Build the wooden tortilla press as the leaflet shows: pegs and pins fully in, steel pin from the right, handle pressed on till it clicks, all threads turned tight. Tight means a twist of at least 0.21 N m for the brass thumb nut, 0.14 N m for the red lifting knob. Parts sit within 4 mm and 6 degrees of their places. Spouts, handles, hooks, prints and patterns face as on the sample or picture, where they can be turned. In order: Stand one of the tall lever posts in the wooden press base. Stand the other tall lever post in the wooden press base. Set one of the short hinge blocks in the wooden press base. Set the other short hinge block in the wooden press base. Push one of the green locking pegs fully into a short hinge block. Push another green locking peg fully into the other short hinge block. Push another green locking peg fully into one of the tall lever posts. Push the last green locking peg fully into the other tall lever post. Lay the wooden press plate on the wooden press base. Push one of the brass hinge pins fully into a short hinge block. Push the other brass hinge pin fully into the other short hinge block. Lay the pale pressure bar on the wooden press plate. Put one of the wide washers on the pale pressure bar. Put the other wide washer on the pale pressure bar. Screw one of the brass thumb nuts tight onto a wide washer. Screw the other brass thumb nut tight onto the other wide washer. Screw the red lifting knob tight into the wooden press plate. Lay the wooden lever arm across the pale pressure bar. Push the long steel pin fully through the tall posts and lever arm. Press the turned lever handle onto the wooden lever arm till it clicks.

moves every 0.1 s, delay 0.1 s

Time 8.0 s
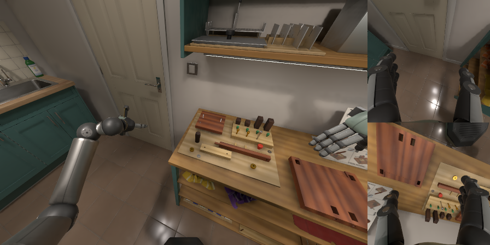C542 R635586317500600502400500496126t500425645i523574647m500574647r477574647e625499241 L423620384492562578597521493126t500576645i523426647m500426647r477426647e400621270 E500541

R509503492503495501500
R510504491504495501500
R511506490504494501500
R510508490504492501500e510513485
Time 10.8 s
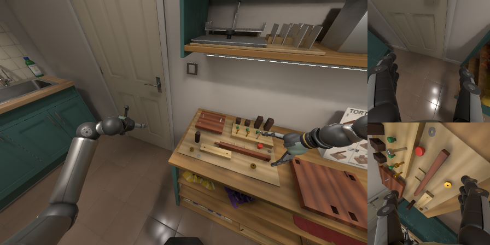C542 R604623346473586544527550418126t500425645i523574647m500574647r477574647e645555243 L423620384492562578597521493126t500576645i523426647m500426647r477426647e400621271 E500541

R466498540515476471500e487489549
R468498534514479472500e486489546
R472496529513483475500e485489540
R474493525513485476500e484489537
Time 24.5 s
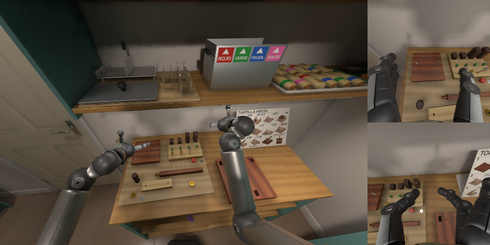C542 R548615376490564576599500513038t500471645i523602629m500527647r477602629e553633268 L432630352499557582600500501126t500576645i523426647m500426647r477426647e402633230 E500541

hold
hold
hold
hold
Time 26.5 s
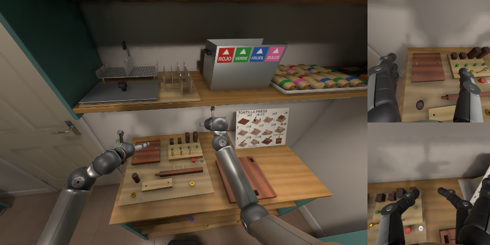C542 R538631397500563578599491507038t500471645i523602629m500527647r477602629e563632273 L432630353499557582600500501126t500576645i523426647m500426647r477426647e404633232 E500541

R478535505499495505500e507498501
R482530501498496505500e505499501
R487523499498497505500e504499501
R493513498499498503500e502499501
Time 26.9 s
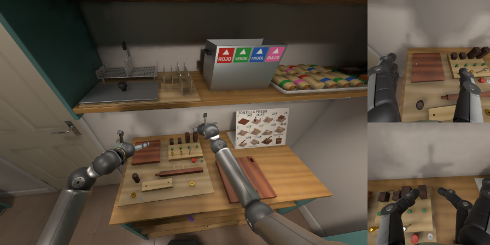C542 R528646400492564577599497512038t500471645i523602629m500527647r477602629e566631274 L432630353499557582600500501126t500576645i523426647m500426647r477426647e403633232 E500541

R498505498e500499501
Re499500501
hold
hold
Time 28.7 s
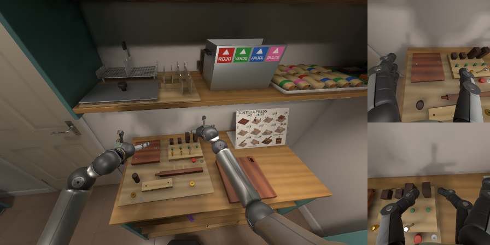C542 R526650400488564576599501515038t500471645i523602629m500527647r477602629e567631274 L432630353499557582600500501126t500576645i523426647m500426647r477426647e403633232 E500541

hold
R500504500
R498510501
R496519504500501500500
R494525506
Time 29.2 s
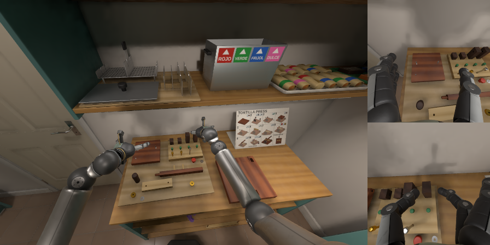C542 R526653401488564576599501515038t500471645i523602629m500527647r477602629e566631274 L432630353499557582600500501126t500576645i523426647m500426647r477426647e403633232 E500541

R494527507500501500500
R495525507e495495509
R497520507e496495509
R499514505t500501500m500498500e496496508
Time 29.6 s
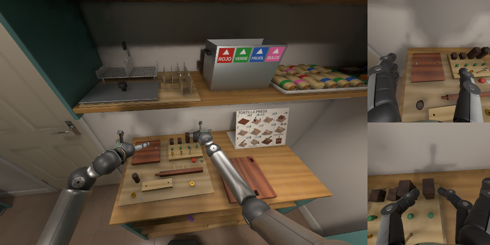C542 R523665404489565576599500514038t500471645i523602629m500527647r477602629e564630276 L432630353499557582600500501126t500576645i523426647m500426647r477426647e403633232 E500541

R499508503500500500500t500505500m500494500
R500503502t500508500
Rt500505500m500494499
Rt500505500m500494499
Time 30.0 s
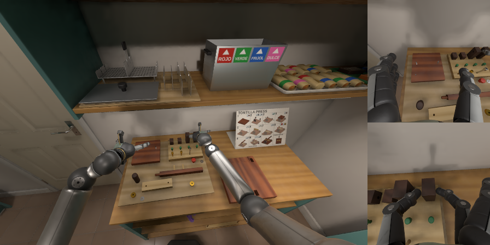C542 R522668406490565576599500513028t500476645i523602629m500522647r477602629e563629278 L432630353499557582600500501126t500576645i523426647m500426647r477426647e403633232 E500541

Rt500505499m500491497
Rt500517493i500496504m500473488r500496504
Rt500528486i500494505m500459476r500494505
Rt500531484i500494505m500456472r500494505
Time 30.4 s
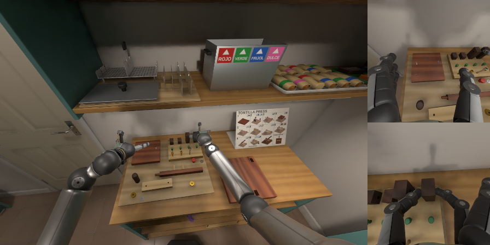C542 R522668406489565576599500514024t500478644i523601631m500519646r477601631e563629278 L432630353499557582600500501126t500576645i523426647m500426647r477426647e403633232 E500541

Rt500531484i500494505m500455472r500494505
Rt500530485i500494505r500494505
Ri500493505r500493505
hold
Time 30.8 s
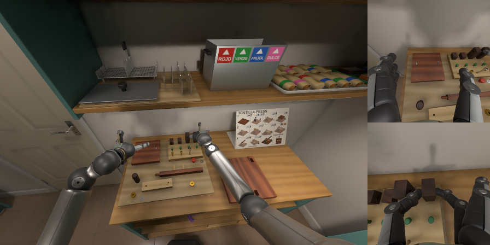C542 R522668406490565576599500513022t500479644i523594637m500519646r477594637e563629278 L432630353499557582600500501126t500576645i523426647m500426647r477426647e403633232 E500541

hold
R500495499i500496502r500496502
R500490499i500495503r500495503
R500482499500500500500
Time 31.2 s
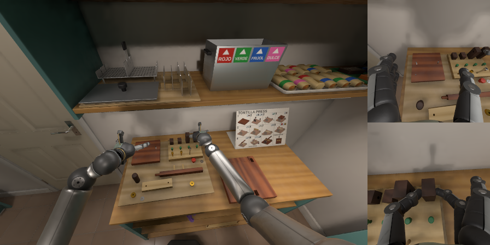C542 R522667406490565576599500513022t500479644i523587641m500519646r477587641e563629278 L432630353499557582600500501126t500576645i523426647m500426647r477426647e403633232 E500541

R501476498i500495503r500495503
R501470498
R502466498
R504461495e503498504
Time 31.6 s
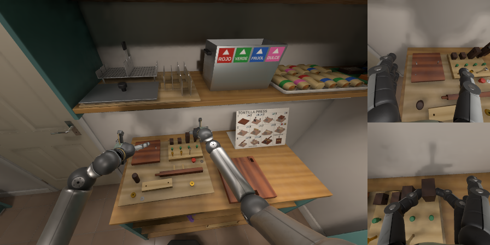C542 R522657406490565576599500513022t500479644i523582644m500519646r477582644e563629279 L432630353499557582600500501126t500576645i523426647m500426647r477426647e403633232 E500541

R507457490
R514458481
R520463473
R527475463
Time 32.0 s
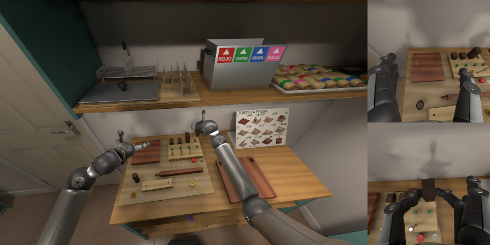C542 R527639400490565575599500514022t500479644i523582644m500519646r477582644e565629277 L432630353499557582600500501126t500576645i523426647m500426647r477426647e404633232 E500541

R531487457
R534496453
R535500453500501500500e494516456
R533505454e487513455
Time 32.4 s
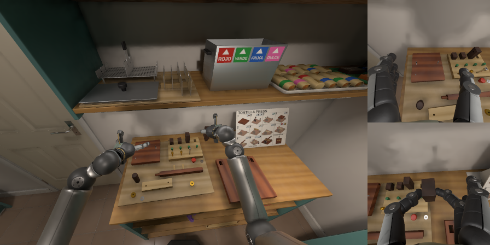C542 R540634382490565576599500513022t500479644i523582644m500519646r477582644e564636263 L432630353499557582600500501126t500576645i523426647m500426647r477426647e403633232 E500541

R531510457e478510457
R526522464
R520532472
R513530482
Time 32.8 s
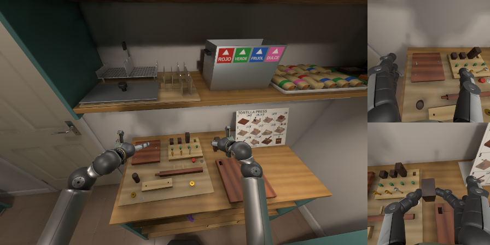C542 R552641366490565576599500513022t500479644i523582644m500519646r477582644e558641244 L432630353499557582600500501126t500576645i523426647m500426647r477426647e403633232 E500541

R509521489
R504511494
hold
R500499499
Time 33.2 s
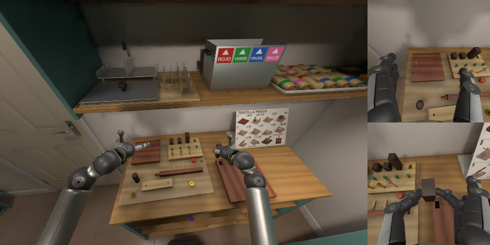C542 R555649362490565576599500513022t500479644i523582644m500519646r477582644e560642234 L432630353499557582600500501126t500576645i523426647m500426647r477426647e403633232 E500541

hold
hold
hold
B494496500
B485490500
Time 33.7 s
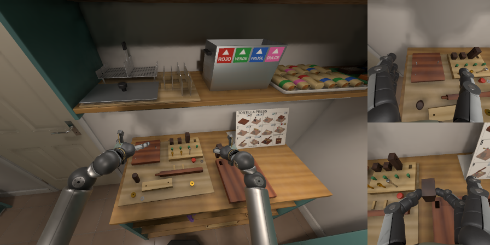C542 R555649362491565576599500513022t500479644i523582644m500519646r477582644e560642234 L432630353499557582600500501126t500576645i523426647m500426647r477426647e403633232 E500541

B473482500
B464476500
B456470500
B451467500
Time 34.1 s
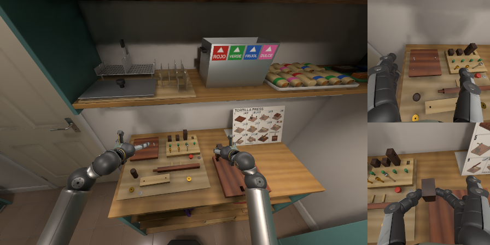C542 R556649361491565575599499513022t500479644i523582644m500519646r477582644e561642232 L433630352499557582600500501126t500576645i523426647m500426647r477426647e405633230 E500541

B448466500
B447465500
B451467500
B455469500
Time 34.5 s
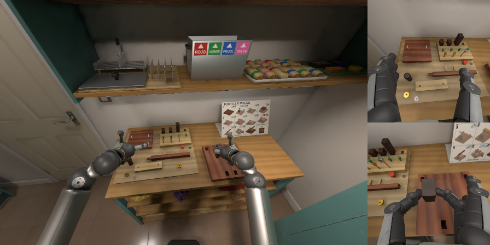C542 R555649362491565576599500513022t500479644i523582644m500519646r477582644e559642235 L432630353499557582600500501126t500576645i523426647m500426647r477426647e403633232 E500541

B461474500
B470480500
B480487500
B491494500
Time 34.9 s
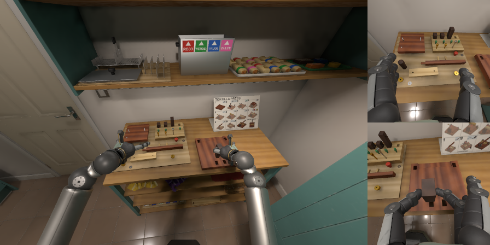C542 R555649363490565576599500513022t500479644i523582644m500519646r477582644e558642236 L432629354499557582600500501126t500576645i523426647m500426647r477426647e402633234 E500541

hold
hold
hold
hold
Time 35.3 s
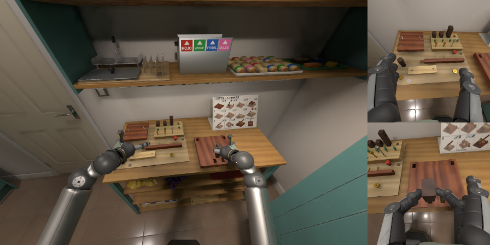C542 R555649362491565576599500513022t500479644i523582644m500519646r477582644e560642235 L432630353499557582600500501126t500576645i523426647m500426647r477426647e403633232 E500541

hold
hold
hold
hold
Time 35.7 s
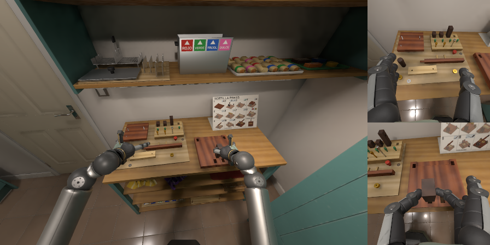C542 R555649362491565576599500513022t500479644i523582644m500519646r477582644e560642235 L432629353499557582600500501126t500576645i523426647m500426647r477426647e403633232 E500541

hold
R500507498
R501514496
R501517496
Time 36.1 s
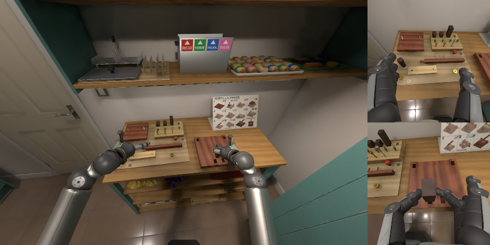C542 R555650362491565575599500513022t500479644i523582644m500519646r477582644e561642233 L432630353499557582600500501126t500576645i523426647m500426647r477426647e403633232 E500541

R501516497
R500509498
R500502499
hold
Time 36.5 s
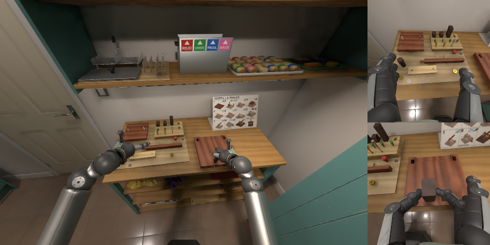C542 R555657361491565576599500513022t500479644i523582644m500519646r477582644e562642231 L432630353499557582600500501126t500576645i523426647m500426647r477426647e403633232 E500541

R501499499
R501500499
R500503498
R499506497501501500500
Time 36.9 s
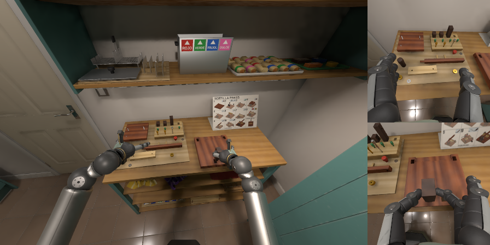C542 R555657361491565576599500513022t500479644i523582644m500519646r477582644e563642231 L432630353499557582600500501126t500576645i523426647m500426647r477426647e403633232 E500541

R499507497
R499507498
R500503499501500500500
hold
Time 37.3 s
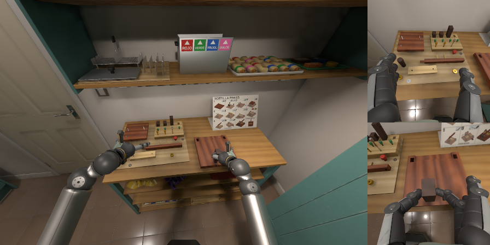C542 R555660361491564576599500512022t500479644i523582644m500519646r477582644e564642229 L432630353499557582600500501126t500576645i523426647m500426647r477426647e403633232 E500541

hold
R500500498
R500502498
R500503499
R500504499
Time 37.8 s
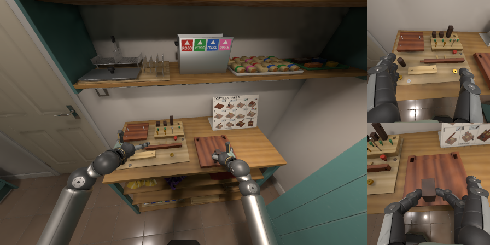C542 R555661361491564577599499512022t500479644i523582644m500519646r477582644e564642228 L432630353499557582600500501126t500576645i523426647m500426647r477426647e403633232 E500541

R500505499
R500505499
R500507499
R501510499
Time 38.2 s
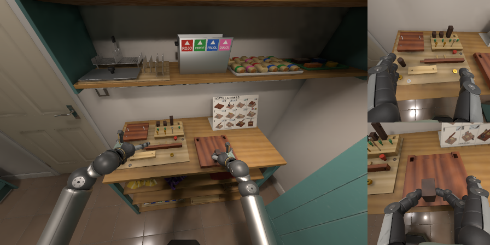C542 R555662361491563577599499512022t500479644i523582644m500519646r477582644e564642228 L432630353499557582600500501126t500576645i523426647m500426647r477426647e403633233 E500541

R501512499
R500512499
R500512499
R500512498
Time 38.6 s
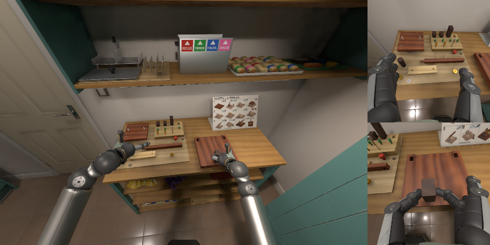C542 R555664361491563577599499512022t500479644i523582644m500519646r477582644e564642228 L432630354499557582600500501126t500576645i523426647m500426647r477426647e403633233 E500541

R500511498
R500511498
R501512499
R501512499
